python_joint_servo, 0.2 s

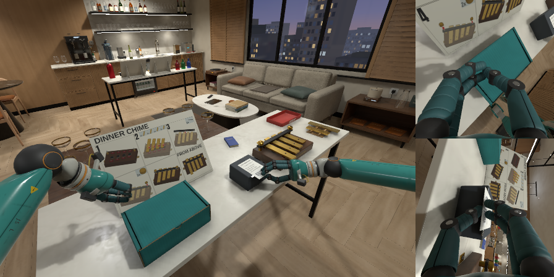R joints 18 76 -17 93 -16 32 80, 541 -350 878, 68 70 -24, 17 17 97, 0, tips 0 -10 146, 12 7 147, -12 7 147. L joints 81 51 -35 79 -93 81 -83, 631 138 968, 22 -50 -84, -56 -77 32, 0, tips 0 4 145, 12 -6 146, -12 -4 147. Torso joints 433. Base. Camera 163 134 1366, 75 -45 -49, -53 -85 -4
right.servo_j([0.321, 1.321, -0.288, 1.621, -0.286, 0.559, 1.402])
right.gripper.move(0.000)
right.move_thumb(0.000, -0.010, 0.146)
right.move_index(0.012, 0.007, 0.147)
right.move_middle(-0.012, 0.007, 0.147)
left.servo_j([1.416, 0.889, -0.615, 1.377, -1.624, 1.419, -1.448])
left.gripper.move(0.000)
left.move_thumb(0.000, 0.004, 0.145)
left.move_index(0.012, -0.006, 0.146)
left.move_middle(-0.012, -0.004, 0.147)
torso.move(0.433)
base.move(0.000, 0.000, 0.000)

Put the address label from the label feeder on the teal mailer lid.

right.servo_j([0.321, 1.324, -0.287, 1.622, -0.285, 0.558, 1.403])
right.move_thumb(0.000, -0.009, 0.146)
right.move_index(0.012, 0.005, 0.146)
right.move_middle(-0.012, 0.005, 0.146)
left.move_thumb(0.000, 0.003, 0.144)
left.move_index(0.012, -0.004, 0.145)
left.move_middle(-0.012, -0.001, 0.146)
